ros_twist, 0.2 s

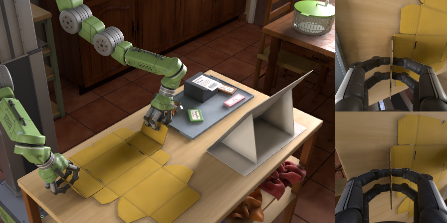R 588 -205 43, 0 40 -92, -1 91 40, 0, tips 18 -8 129, 18 6 130, -18 6 130, -18 -8 130. L 585 209 43, 1 -41 -91, 1 -91 41, 0, tips 18 7 130, 18 -7 130, -18 -7 130, -18 7 131. Base. Camera 1498 -717 1068, -55 60 -59, 73 69 3

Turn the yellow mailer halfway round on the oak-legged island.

right_twist: {linear: {x: 0.001, y: 0.002, z: -0.002}, angular: {x: 0.00, y: 0.00, z: 0.00}}
right_gripper: {position: 0.000}
right_thumb: {thumb_x: 0.000, thumb_y: 0.000, thumb_z: 0.000}
right_index: {index_x: 0.000, index_y: 0.000, index_z: 0.000}
right_middle: {middle_x: 0.000, middle_y: 0.000, middle_z: 0.000}
right_ring: {ring_x: 0.000, ring_y: 0.000, ring_z: 0.000}
left_twist: {linear: {x: 0.005, y: 0.000, z: 0.001}, angular: {x: 0.02, y: -0.01, z: 0.01}}
left_gripper: {position: 0.000}
left_thumb: {thumb_x: 0.000, thumb_y: 0.000, thumb_z: 0.000}
left_index: {index_x: 0.000, index_y: 0.000, index_z: 0.000}
left_middle: {middle_x: 0.000, middle_y: 0.000, middle_z: 0.000}
left_ring: {ring_x: 0.000, ring_y: 0.000, ring_z: 0.000}
cmd_vel: {linear: {x: 0.000, y: 0.000}, angular: {z: 0.00}}
